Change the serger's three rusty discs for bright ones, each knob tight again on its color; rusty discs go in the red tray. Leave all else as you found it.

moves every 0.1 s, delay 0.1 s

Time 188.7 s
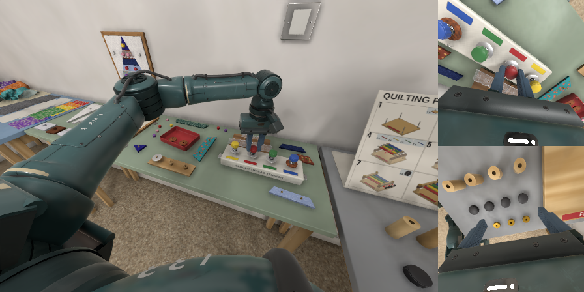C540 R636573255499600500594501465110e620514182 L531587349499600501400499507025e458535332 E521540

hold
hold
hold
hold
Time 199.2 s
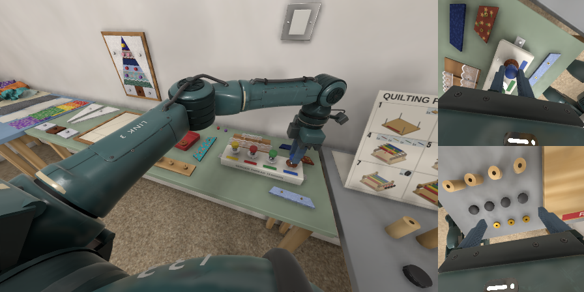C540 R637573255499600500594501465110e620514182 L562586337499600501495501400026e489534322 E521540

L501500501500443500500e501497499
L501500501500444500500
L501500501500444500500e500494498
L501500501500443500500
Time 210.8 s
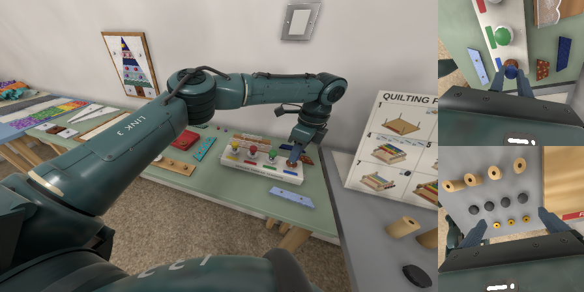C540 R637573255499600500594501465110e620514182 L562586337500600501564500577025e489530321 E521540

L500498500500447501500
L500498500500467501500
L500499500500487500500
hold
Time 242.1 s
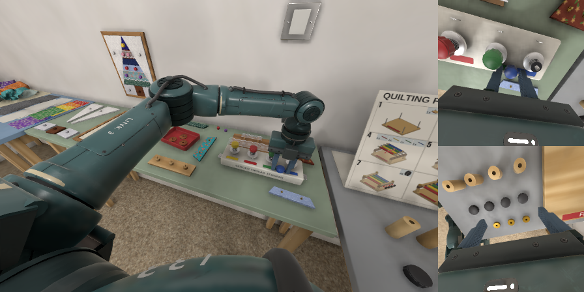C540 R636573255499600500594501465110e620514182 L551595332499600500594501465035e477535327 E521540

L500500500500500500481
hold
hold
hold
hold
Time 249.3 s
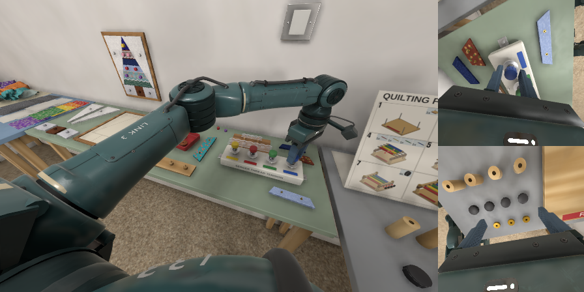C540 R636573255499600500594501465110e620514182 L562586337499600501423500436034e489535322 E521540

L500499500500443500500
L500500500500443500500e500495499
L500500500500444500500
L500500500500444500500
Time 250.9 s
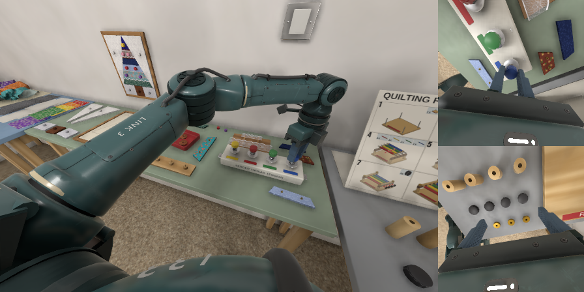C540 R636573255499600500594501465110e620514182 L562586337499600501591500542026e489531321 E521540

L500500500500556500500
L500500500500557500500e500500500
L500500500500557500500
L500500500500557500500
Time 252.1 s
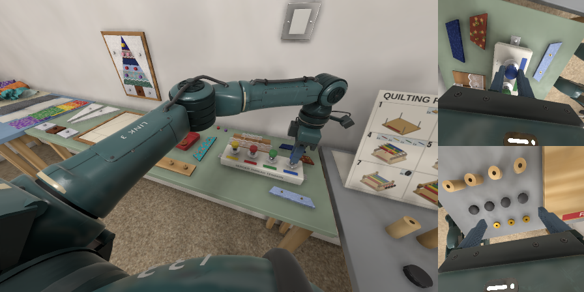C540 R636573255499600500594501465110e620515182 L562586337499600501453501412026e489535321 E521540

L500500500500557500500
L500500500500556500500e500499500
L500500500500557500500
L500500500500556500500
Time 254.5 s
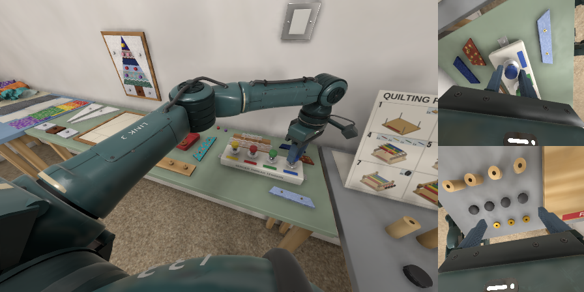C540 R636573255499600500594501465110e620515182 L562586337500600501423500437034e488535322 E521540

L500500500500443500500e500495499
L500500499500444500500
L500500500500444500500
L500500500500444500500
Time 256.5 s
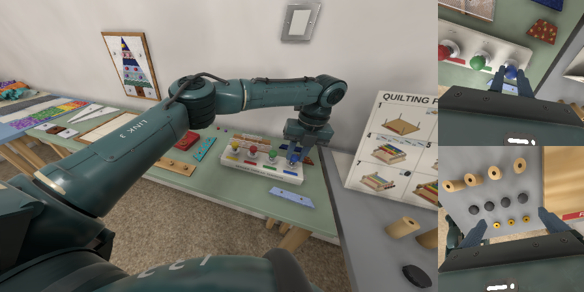C540 R637574255499600500594501465110e620515182 L562587337499600501592501461026e489533321 E521540

L500500500500557500500
L500500500500556500500
L500500500500556500500e500500500
L500500500500556500500
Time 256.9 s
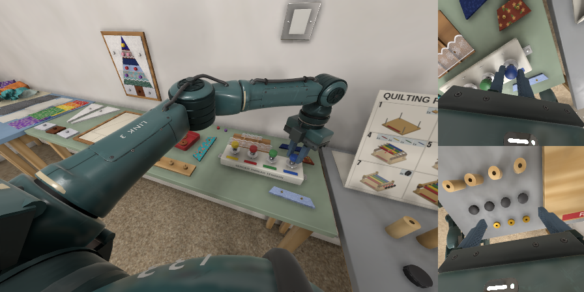C540 R636573255499600500594501465110e620514182 L562586337500600501533501406026e488534322 E521540

L500500500500557500500
L500500500500557500500
L500500500500556500500e501499500
L500500500500556500500
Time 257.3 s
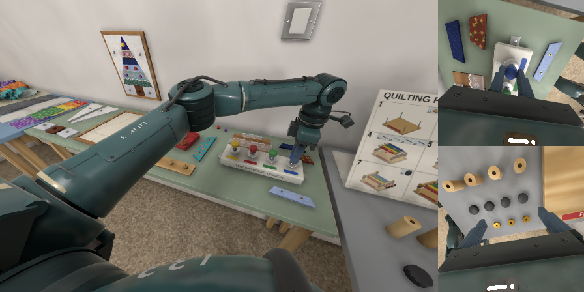C540 R636573255499600500594501465110e620514182 L562586337500600501452501412026e488535322 E521540

L500500500500557500500
L500500500500557500500
L500500500500556500500e501500500
L500500499500556500500
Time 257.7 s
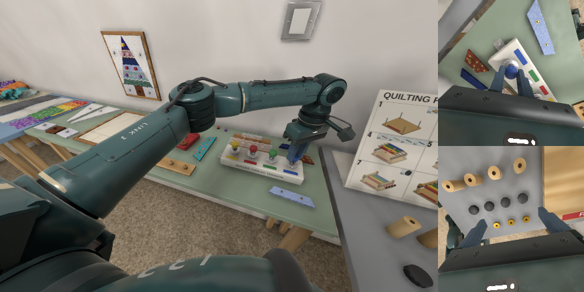C540 R636573255499600500594501465110e620514182 L562586337500600501403500477026e488536322 E521540

L500500499500557500500
L500500499500557500500
L500500500500557500500e500501500
L500500500500557500500
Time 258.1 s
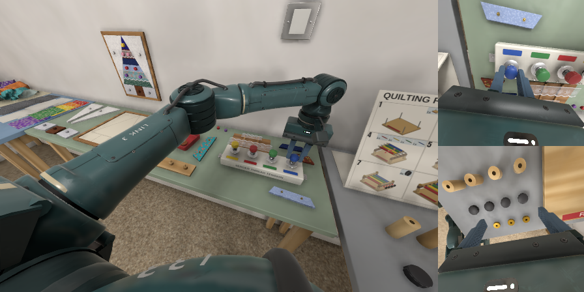C540 R636573255499600500594501465110e620515182 L562586337500600500417499556026e489537322 E521540

L500500500500553500500
L500500500500533500500
L500500500500512500500
hold
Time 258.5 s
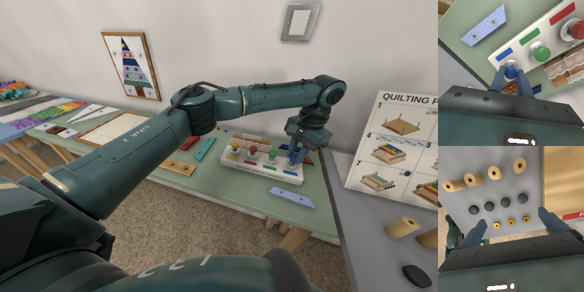C540 R636574255499600500594501465110e620515182 L562587337499600500464499593026e489538322 E521540

hold
L500500500500477500510e499497500
L500500500500454500508
L500500500500444500500
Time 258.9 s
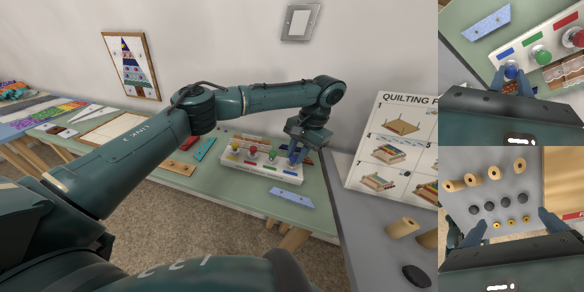C540 R637574255499600500594501465110e620515182 L562587337499600500444499583031e489538322 E521540

L499500500500444500500e499496500
L499500500500444500500
L500499500500444500500
L501499500500443500500
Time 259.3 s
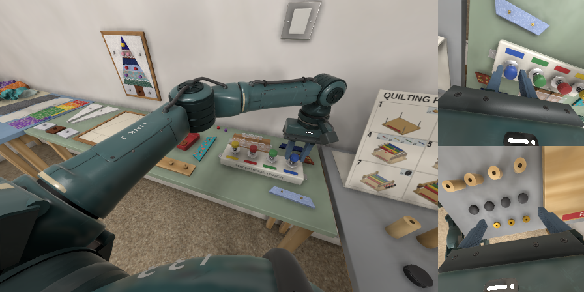C540 R636573255499600500594501465110e620515182 L562586337500600501401500515034e488536322 E521540

L500500500500443500500e501498500
L500501500500444500500
L500500500500444500500e500495499
L500500500500444500500
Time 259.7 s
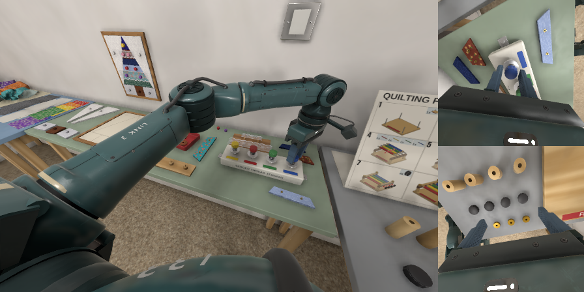C540 R637573255499600500594501465110e620514182 L562587337500600501422500437034e488535322 E521540

L500499500500443500500
L500500500499443500500
L500501500499443500500e500498500
L500501500500444500500
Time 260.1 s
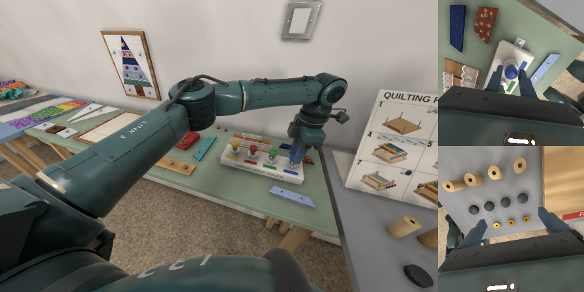C540 R636573255499600500594501465110e620515182 L562586337500600500495500400034e489534322 E521540

L500500500500444500500
L499500500500443500500e500498500
L500499500500444500500
L500500500500443500500e500495499
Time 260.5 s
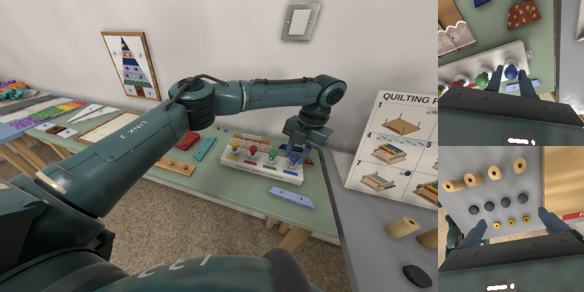C540 R636573255499600500594501465110e620514182 L562587337500600501571501429034e488534321 E521540

L500500499500444500500
L500500500500444500500
L500500500500444500500e500496499
L500500500500444500500
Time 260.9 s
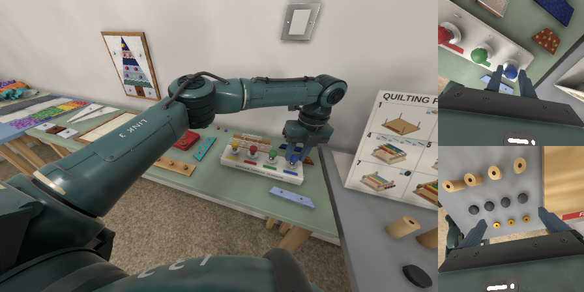C540 R637573255499600500594501465110e620515182 L562587337499600501600501505034e489533321 E521540

L500499500500444500500
L500500500500443500500e500497499
L500500500500444500500
L500500500500444499500e500495500
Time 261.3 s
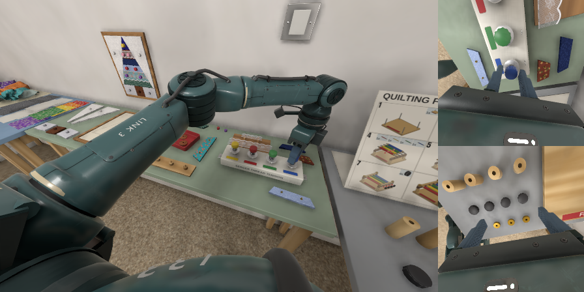C540 R636574255499600500594501465110e620515182 L562587337499600501564500577034e489531321 E521540

L500500500500447499500
L500500500500466500500
hold
hold
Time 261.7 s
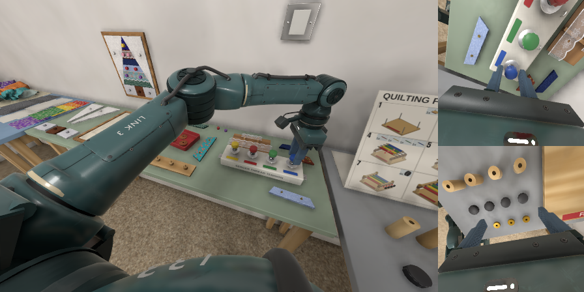C540 R636573255499600500594501465110e620515182 L562587337500600501508499600034e489530321 E521540

L500500500500500500500
hold
L500500500500504500482
L500500500500523500500
L499500500500544500500e499501501
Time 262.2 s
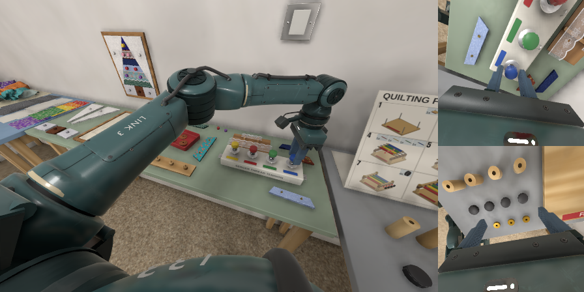C540 R636573255499600500594501465110e620515182 L562587337500600501514499599029e489530321 E521540

L500500499500555500500
L500500500500556500500
L500500500500557500500e500502500
L500500500500557500500
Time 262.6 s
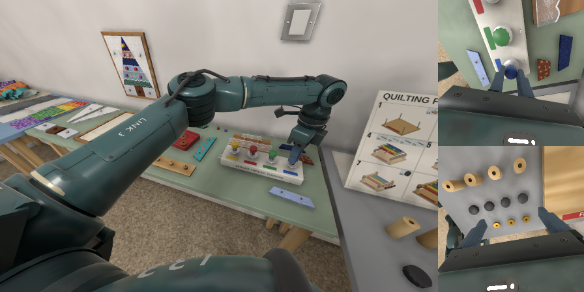C540 R636573255499600500594501465110e620515182 L562587337500600501580500560026e489531321 E521540

L500500500500557500500
L500500500500556500500
L500500500500556500500e500501500
L500500500500556500500
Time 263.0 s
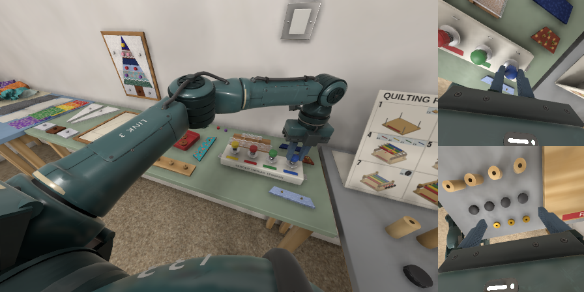C540 R636573255499600500594501465110e620515182 L562586337500600501598501480026e489533321 E521540

L500500500500556500500
L500500500500554500500
L500500500500541500500e500500500
L500500500500527500500
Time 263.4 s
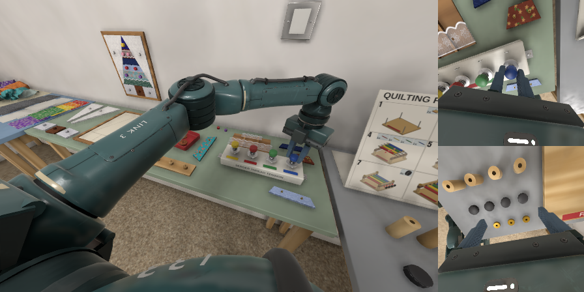C540 R636573255499600500594501465110e620514182 L562586337500600501555501417026e488534321 E521540

L500500500500521500500
L500500500500519500500
L500500500500518500500
L500500500500521500500
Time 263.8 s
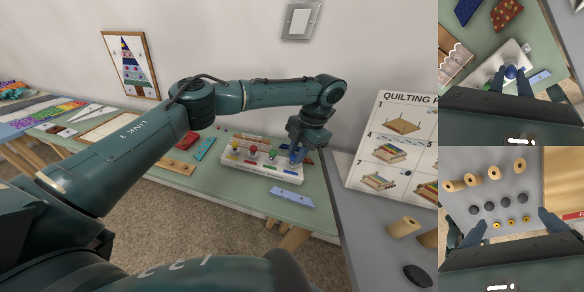C540 R637573255499600500594501465110e620514182 L562586337500600501527501404026e489534321 E521540

L500500500500534500500
L500500500500548500500e500500500
L500500500500555500500
L500500500500556500500
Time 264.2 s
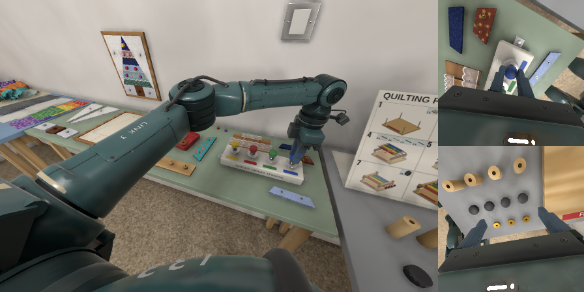C540 R636573255499600500594501465110e620515182 L562587337499600501471500404026e489535322 E521540

L500500500500556500500e500501500
L500500500500557500500
L500500500500557500500
L500500500500557500500e499501500
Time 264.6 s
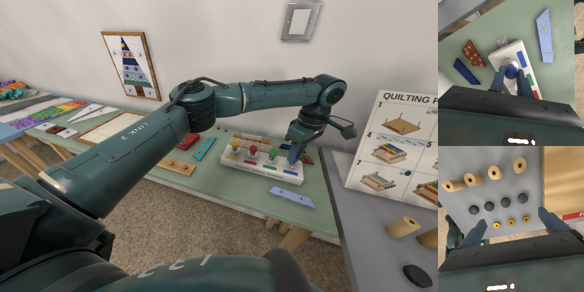C540 R636573255499600500594501465110e620515182 L562587337499600501410500457026e489535322 E521540

L500500500500557500500
L500500500500556500500
L500500500500557500500e499500500
L500500500500554500500
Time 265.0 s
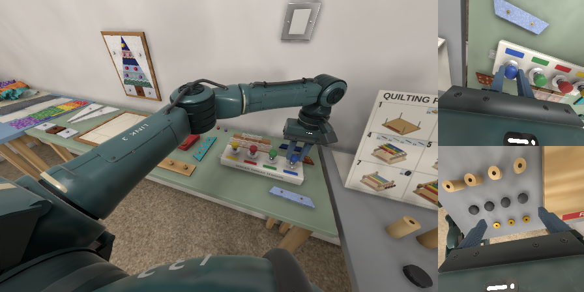C540 R636573255499600500594501465110e620515182 L562587337499600501407499538026e489536322 E521540

L500500500500479500500
hold
hold
hold
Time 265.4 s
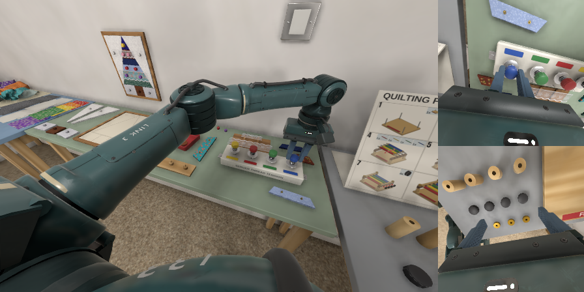C540 R636573255499600500594501465110e620515182 L562587337499600501405499531026e489537322 E521540

hold
L500500500500510500500
L500500500500519500500
L500500500500515500500
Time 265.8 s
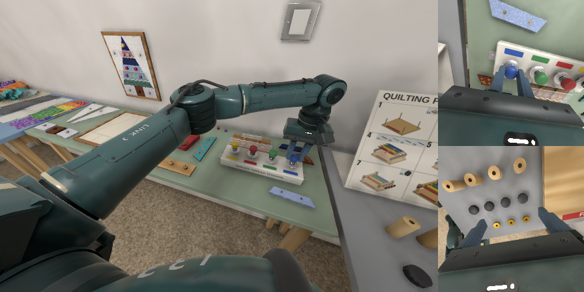C540 R636573255499600500594501465110e620515182 L562587337499600501408499538026e489537322 E521540

hold
hold
L500500500500507500500
L500500500500513500500
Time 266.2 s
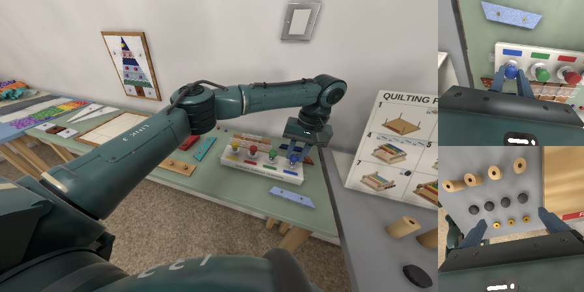C540 R636573255499600500594501465110e620515182 L562587337499600501412499547026e489537322 E521540

L500500500500510500500
L500500500500504500500
hold
hold
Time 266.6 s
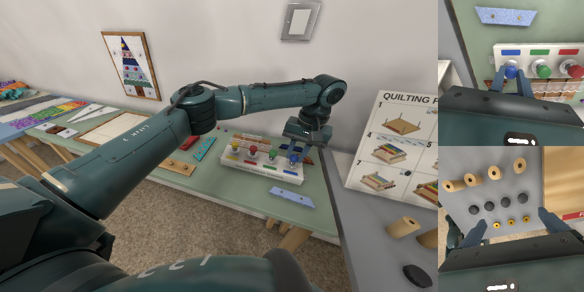C540 R636573255499600500594501465110e620515182 L562587337499600501418499557025e489537322 E521540

L500500500500507500500
L500500500500512500500
L500500500500510500500
hold
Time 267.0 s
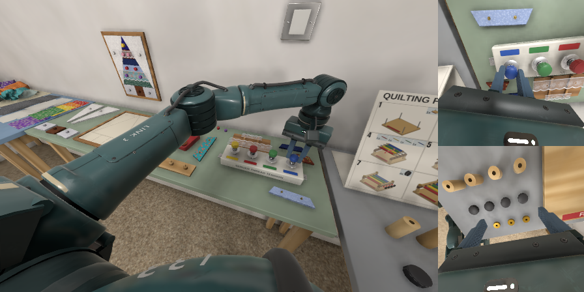C540 R636573255499600500594501465110e620515182 L562587337499600501424499565025e489537322 E521540

hold
L500500500500477500510e499498500
L500500499500455500500
L500500499500446500500
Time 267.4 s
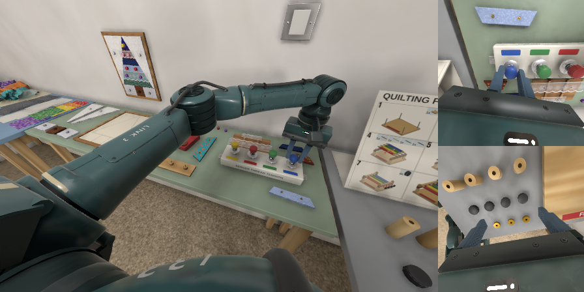C540 R637574255499600500594501465110e620515182 L562587337499600501413499548033e489538322 E521540

L500500500500445500500e499498500
L500500501500445500500
L500500500500446500500
L500500500500445500500e500496499
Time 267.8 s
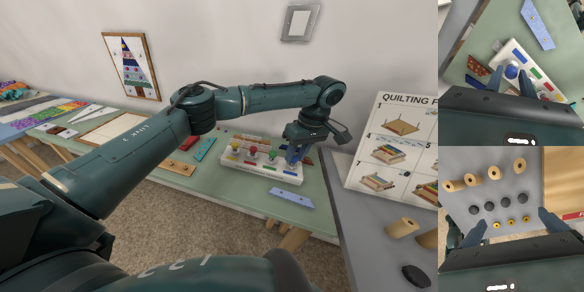C540 R637574255499600500594501465110e620515182 L562587337500600501404500471035e489537322 E521540

L500500500500445500500
L500500500500445500500
L500500500499453500481
L500500500500491500500
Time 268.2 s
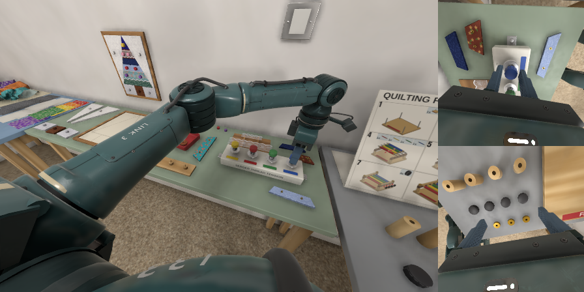C540 R636573255499600500594501465110e620515182 L562587337500600501455501411035e489536322 E521540

L500500500500532500500e500500500
L499500500500553500500
L499500500500556500500
L500500500500557500500e500501500
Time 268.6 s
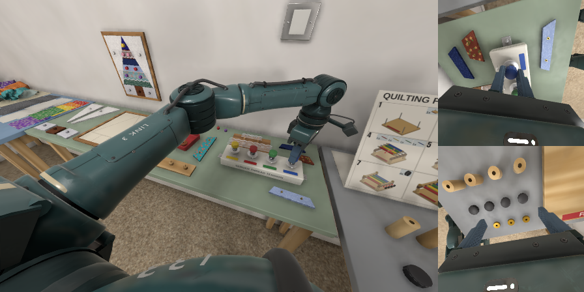C540 R636573255499600500594501465110e620515182 L562587337500600500421500439025e488536322 E521540

L500500500500495500500
hold
L500500500500485500500
hold
